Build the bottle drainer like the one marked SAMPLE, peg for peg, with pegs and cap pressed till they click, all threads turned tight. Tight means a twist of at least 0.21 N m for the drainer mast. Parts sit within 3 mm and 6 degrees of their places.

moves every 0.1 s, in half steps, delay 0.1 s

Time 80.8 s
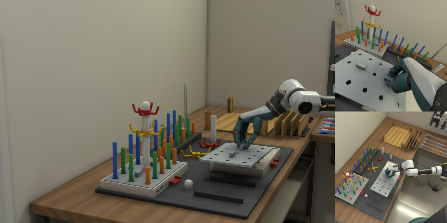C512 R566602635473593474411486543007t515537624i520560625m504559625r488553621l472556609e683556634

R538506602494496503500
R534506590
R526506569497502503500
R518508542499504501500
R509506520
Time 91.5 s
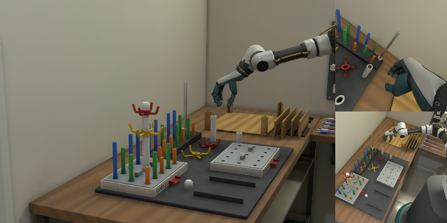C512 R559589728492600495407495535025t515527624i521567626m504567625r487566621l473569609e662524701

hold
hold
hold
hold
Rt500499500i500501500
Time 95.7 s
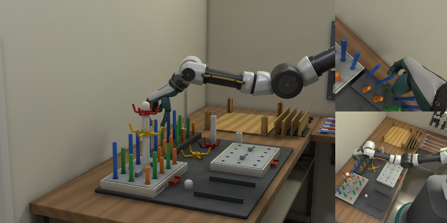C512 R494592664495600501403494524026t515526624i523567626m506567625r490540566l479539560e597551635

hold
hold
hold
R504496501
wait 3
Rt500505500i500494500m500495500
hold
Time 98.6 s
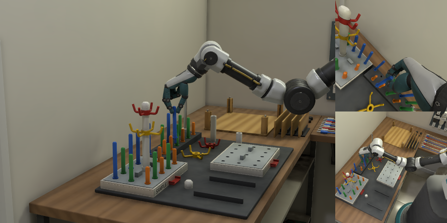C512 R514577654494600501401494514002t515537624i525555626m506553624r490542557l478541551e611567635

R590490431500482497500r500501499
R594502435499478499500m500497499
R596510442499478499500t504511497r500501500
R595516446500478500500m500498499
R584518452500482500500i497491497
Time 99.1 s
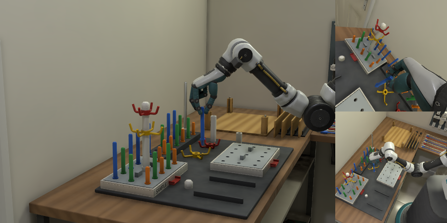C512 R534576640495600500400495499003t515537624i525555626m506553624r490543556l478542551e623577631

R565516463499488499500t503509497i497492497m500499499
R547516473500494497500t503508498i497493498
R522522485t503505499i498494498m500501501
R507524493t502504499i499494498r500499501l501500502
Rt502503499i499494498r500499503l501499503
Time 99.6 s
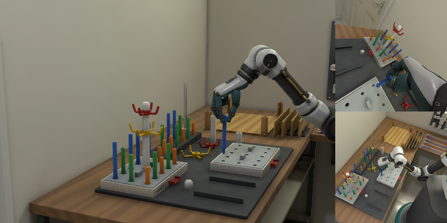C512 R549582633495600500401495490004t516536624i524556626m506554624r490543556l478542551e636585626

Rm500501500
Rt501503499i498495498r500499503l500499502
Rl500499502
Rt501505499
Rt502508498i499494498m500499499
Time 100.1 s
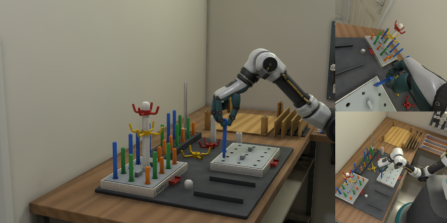C512 R549584633495600500401495490006t515535625i524555626m506555625r490541560l478540555e636585626

Rt502511497i499493498m500497499r500501498l501501498
hold
Ri498492497r500501497
Rt502507498i498493497m500498499l500501498
Rt502505499i498494498m500499500l500500499
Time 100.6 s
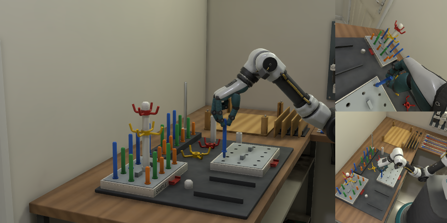C512 R549584633495600500401495490004t515536624i525555626m506554625r490542558l479541553e636585626

R500498497t502504499i498495498r500500501l500500501
Rm499500500r500499502
Rl500499502
Rt501504499i499495499m500501500r500499502
Rt501505499r500500502l501499502
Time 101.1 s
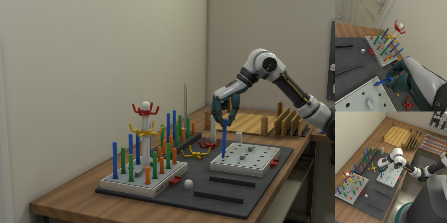C512 R549584632495600500401495490005t516535625i524555626m506554625r490542559l478541553e636585626

Rm501500500
R501500499
R501504499t501504499i499496498
R501510499t501503499r500500501
R503514497r500499501l500500501
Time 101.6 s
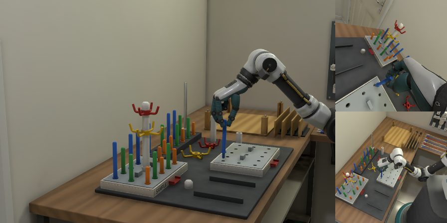C512 R549585633495600500401495490005t515535625i524555626m507555625r490541561l479540555e637585626

R501522496r500499502
R498526496t501504499l500500501
R500518497500500497500t501506498i499496499
R501506499500500497500t501507498i499496499m499499500r500501499l500500499
Rt502509497i498495498m499498499r500501498l500501498
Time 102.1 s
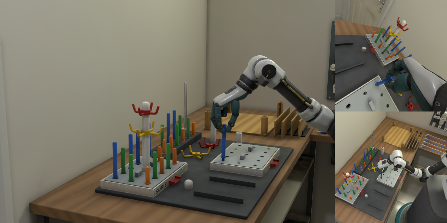C512 R549589632496600500401496490005t515535625i524554626m507555625r490540563l479540557e639586626

Rt502510497i498494498m499497498r500500497
Rt502507498i499495498m500498499r499500497l501501498
Rt502509498i499494498m500497499l500501498
Rt502510497i498493498r500501497l500501498
Rt501506498i499496499m500498499r500500499l500500499
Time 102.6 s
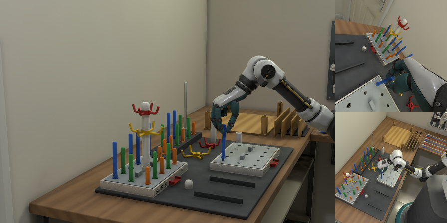C512 R549589632496600500401496490004t515535624i525554626m506554625r490541559l479541554e639586626

Rt500501500i500499500m500500499r500500501l500499501
Rt500498500i500502500m500502500l500500501
R500496497t500496500i500504500m500504500l500500501
Rt500492499i501511499m500509500r500500502l501500501
Rt500490500i499514499m500511501r500499503l501498503
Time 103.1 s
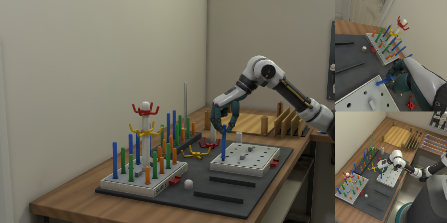C512 R548589632496600500401496490013t515531624i525559626m506559624r490541560l478541554e639586626

Rt500495500i499509500r500498503l501499503
Rr500499503l500499504
Rl500499502
Rr500500502l500500502
R501490499r500500502
R501476499
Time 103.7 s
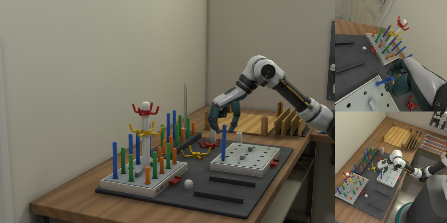C512 R548589632496600500401496490027t515526624i524568626m506567625r490540564l478539558e639586626

R503460500
R507454501499500504500
R513460504497500509500
R524482509496500516500
R531498513496500518500
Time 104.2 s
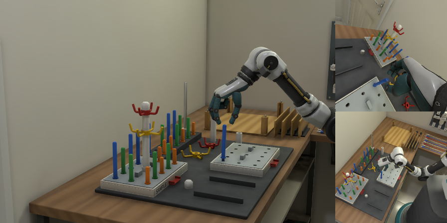C512 R550581633492600499401492490027t515526624i524568626m506567625r490540566l478540559e639585630

R529504511496500516500
R517500505497500511500
hold
hold
hold
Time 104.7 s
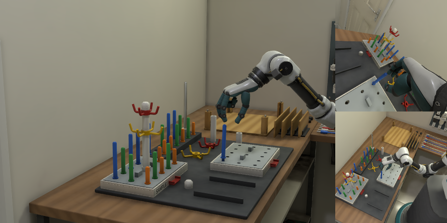C512 R554582636482598497402482490027t515526624i524568626m506567625r490540566l478540559e649587637

R500498497
hold
hold
R503502497
R503508494
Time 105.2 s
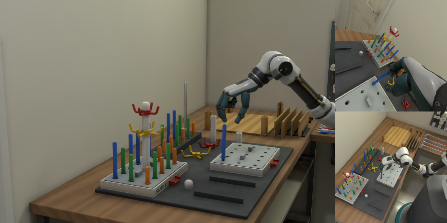C512 R554582635482598496402482490027t515526624i524568626m506567625r490540566l478540559e649587637

R503512494
R501514496
R500516497
R498522496i500499499
R498524496
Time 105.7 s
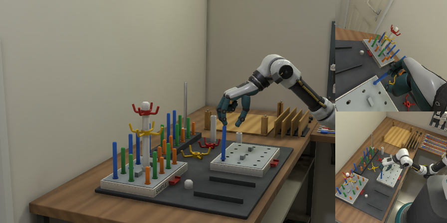C512 R554584635481598496402481491027t515526624i524568626m506567625r490540566l478540559e651587636

R500530497
R499532499
R501532499
R501532499i500498501
R501528499
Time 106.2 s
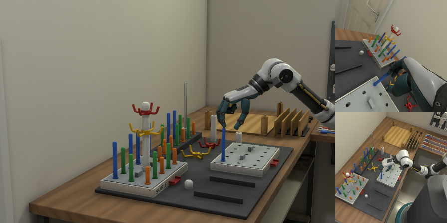C512 R554587635479598496403478491027t515526624i524568624m506567625r490540566l478540559e653588635

R500510500
R500494500i500497501
R499492499
R500492497
hold
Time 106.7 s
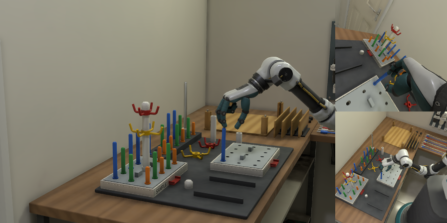C512 R554586635481598496402481491026t515526624i524567626m506567625r490540566l478540559e651588636

Ri500501500
hold
R500492497
R499480499
R487476502500504500500
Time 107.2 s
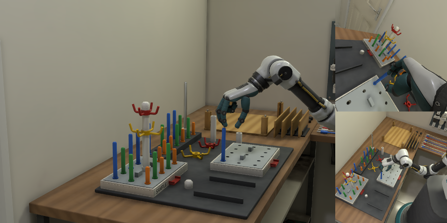C512 R554585635482598496402482490026t515526624i524567626m506567625r490540566l478540559e650587635

R469482507500512500500
R444494516500520497500
R419500525500528494500
R402502534501532493500
R396504537501534493500
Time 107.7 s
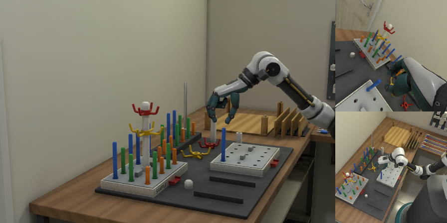C512 R541583639484599498401485506026t515526624i524567626m506567625r490540566l478540559e634583630

R396508540501536493500
R398512538501538493500
R403522535501538493500
R407534531500536494500
R416546528498536496500
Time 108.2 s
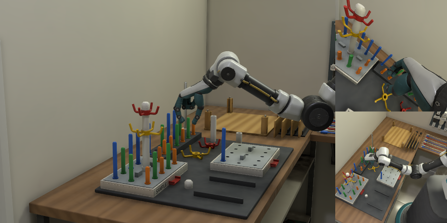C512 R518586648491600502406491533026t515526624i524567626m506567625r490540566l478540559e616574626

R428552523500534497500
R445556517501528499500
R471554508500518500500
R490550502
R500542500501502501500
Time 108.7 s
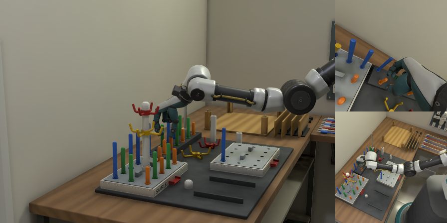C512 R502600653496600502417495555026t515526624i524567626m506567625r490540566l478540559e603561624

R501532499
R503516497
hold
hold
R501496499
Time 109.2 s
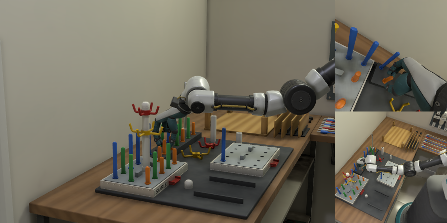C512 R501607653496600503417495556026t515526624i524567626m506567625r490540566l478540559e603562623

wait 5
R503494500
hold
hold
R503496497
hold
Rt500503500i500495500m500496500
Rt500505500i500493500m500495500
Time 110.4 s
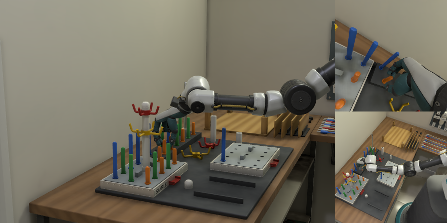C512 R501607653495600503417495556025t515527624i524566626m506566625r490540566l478540559e603562624

Rm500495500
Rt500504500i500493500m500495500
Rt500504500m500495500
Rt500504500m500495500
Rt500504500i500498499m500496500
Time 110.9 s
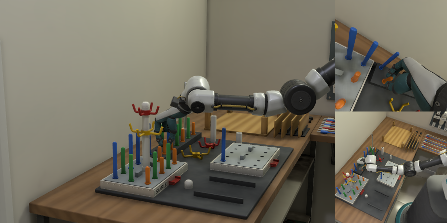C512 R501607653495600503417495556010t515533624i524557626m506559626r490540566l478540559e603562624

Rt500504500
Rt500505499i499495499m500498499
Rt501511496i498492498m500495497r500501498l501500498
Rt502516494i498490497m500492496r500500497
R503480497t502515494l501500497
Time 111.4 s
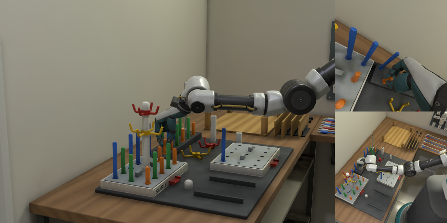C512 R501607653495600503417495556004t515537624i524554626m506556625r490540564l479540558e603562624

R503460497t502515494i498490496m500492496r500500497
R508452500500492500500r500500497l500500498
R517458500500482500500r500500497l500500498
R541464503500472500500
R567464502500464500500r500501497l500501498
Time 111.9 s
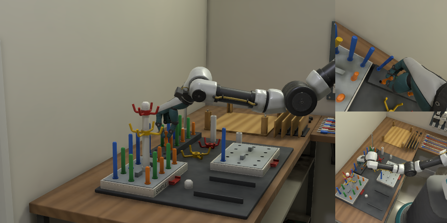C512 R505598654495600502412494547003t515537623i524553625m507555625r490540560l479540554e606565626

R590458498500460500500
R603456487500458500500
R607454477500458500500r500501498l500501498
R607458472499460499500
R604462466500460497500
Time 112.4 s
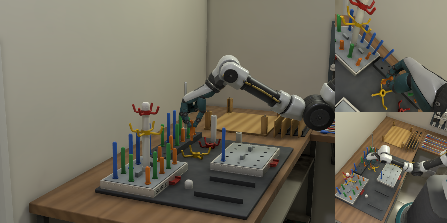C512 R529588651493600501401493514003t515537623i524553625m507555625r490541557l478541552e626578636

R602468462500460497500r499501499
R601474455499458499500
R602484448499458499500
R596498439499458499500
R592512432499460499500
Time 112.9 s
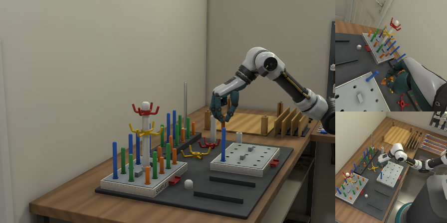C512 R552583641494600500402494482003t515537623i524553625m507555625r490542556l478542551e640582645

R583526427499460499500
R576540423500460497500
R562548429500462497500
R545548444499464499500
R526542464499474499500
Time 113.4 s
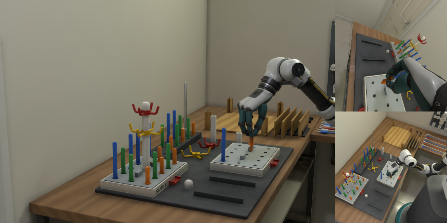C512 R571593623495600498415494447003t515537623i524553625m507555625r490542556l478542551e660588638

R511538483499486499500
R501524496
hold
hold
Rt503515495r500501500
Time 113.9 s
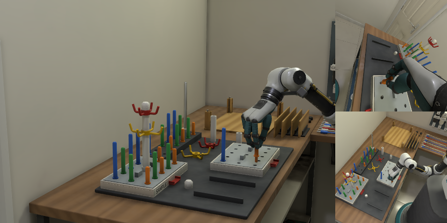C512 R573599622496600497419495442003t515537623i524553625m507555625r490542556l478542551e663589637

hold
hold
hold
R500498497
R498500496
hold
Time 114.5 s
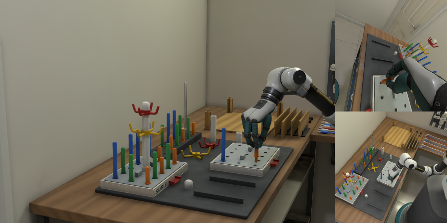C512 R573599621496600497418495442003t516536624i524553625m507555625r490543556l478542551e663589636

R497498497
hold
hold
hold
R499500499
R496504499
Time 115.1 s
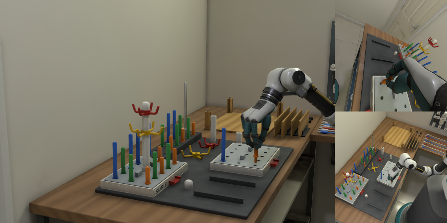C512 R572599621496600497418495442003t516536624i524553625m507555625r490543556l478542551e662589636

R496504499
R497504497
R500506497
R500512497
R500520497
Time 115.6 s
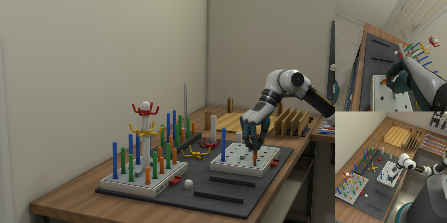C512 R572601622496600497419495442003t516536624i524553625m507555625r490543556l478542551e663589636

R500524497
hold
R501506499
hold
hold
Rt501508498i499496499m499496499
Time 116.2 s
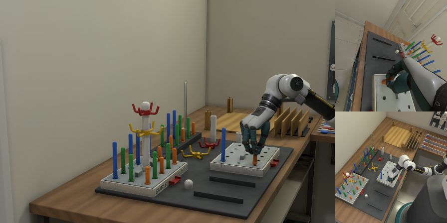C512 R572604621496600497418495442003t516536624i524553625m507555625r490543556l478542551e664589635

R500498497t500501500i500499500m500499500
Rt500498500i500502500m500502500
Rt500496500i500504500m501504500
R499498499t500490500i500514500m500511500r500499502l500499501
Rt500490500i500515499m500513500r500499504l500499504
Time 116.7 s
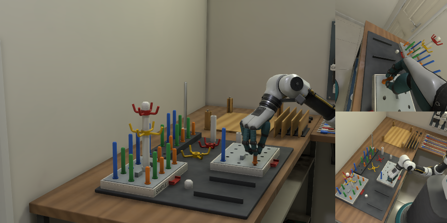C512 R572604621496600497418495442010t516533624i525557626m507558625r490543556l478542551e664589635

Rt500495500i499510499m499508500l500499503
Ri499502500m499502500r500499506l501499506
Rl501499504
Rr500499505l501499504
R500488497r500500502
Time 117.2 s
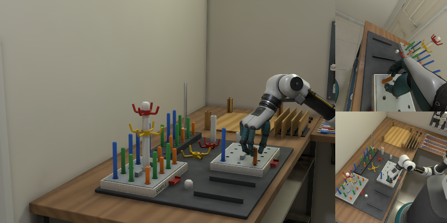C512 R572604622496600497418495442027t516526624i524568625m506568625r490541564l478539558e664589635

R500474497r500500502
R501462499500498500500
R503460503499494501500
R505470510495490506500
R508486518492484509500
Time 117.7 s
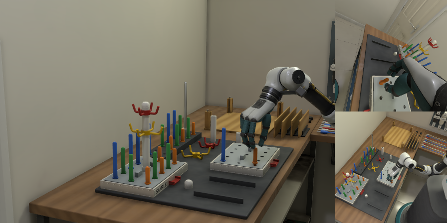C512 R572597622495600496420493440026t516526624i524567625m506567625r490540566l479539559e662588638

R510498521490480510500
R510502518489482509500
R507502513490486507500
R506502505493490504500
R501500501
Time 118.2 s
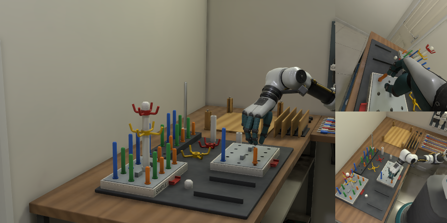C512 R574597627489598486431482430026t516526624i524567625m506567625r490540566l479539559e670575667

hold
hold
hold
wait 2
R500508497
R501518496
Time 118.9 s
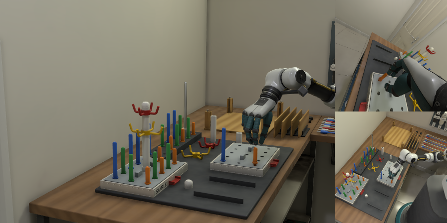C512 R574598627489598486431482430026t516526624i524567625m506567625r490540566l479539559e670575668

R500522497
R499520499
R501524501
R501530501
R502536504i499497500
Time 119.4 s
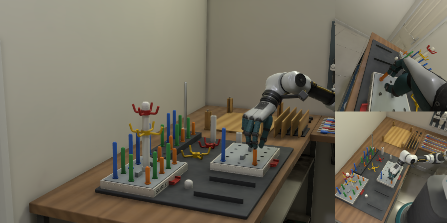C512 R574601626487598484431479430028t516526624i524570625m506567625r490540566l479539559e671576666

R502538504
R502534504i500498500
R502530504505500494500i500498501
R502512504i500498501
R502496504
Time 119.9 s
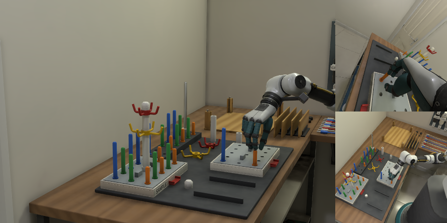C512 R574601626486598483432479430026t516526624i524567625m506567625r490540566l479539559e671576667

R501492501i500499501
hold
hold
Ri500501500
hold
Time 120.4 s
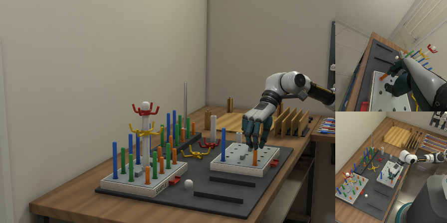C512 R574601627488598485431481430026t516526624i524566626m506567625r490540566l479539559e671576667

R499490499
R497480500
R490474507500502500500
R479478519503506500500
R464480535503512500500
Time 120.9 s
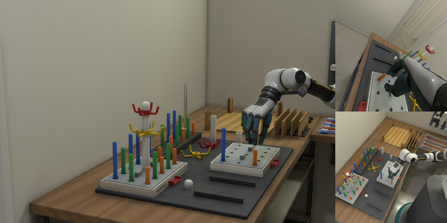C512 R573597628488598486431482430026t516526624i524567626m506567625r490540566l479539559e670574669

R446480554503520500500
R433476568503528500500
R426476573504532498500
R420474573507534498500
R418474569507534498500
